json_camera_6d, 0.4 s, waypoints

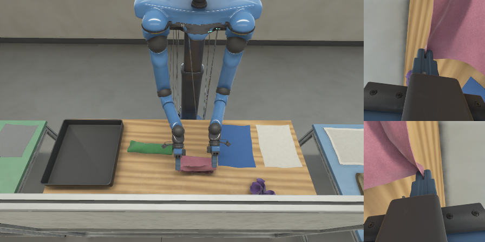R -24 286 1200, -1 100 2, 0 2 -100, 2. L 197 272 1209, -2 100 1, 0 -1 100, 2. Base. Camera 1278, 1 -54 -84
{"right": {"position": [-0.024, 0.286, 1.200], "rotation": [1.000, 0.011, -0.001, -0.001, 0.017, -1.000], "gripper": 0.002}, "left": {"position": [0.197, 0.272, 1.209], "rotation": [-1.000, -0.015, -0.005, -0.005, -0.011, 1.000], "gripper": 0.002}, "base": [0.000, 0.000, 0.000]}

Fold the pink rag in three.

{"right": {"position": [-0.025, 0.315, 1.201], "rotation": [1.000, 0.010, -0.001, -0.002, 0.037, -0.999], "gripper": 0.000}, "left": {"position": [0.197, 0.302, 1.209], "rotation": [-1.000, -0.014, -0.005, -0.004, -0.035, 0.999], "gripper": 0.000}, "base": [0.000, 0.000, 0.000]}
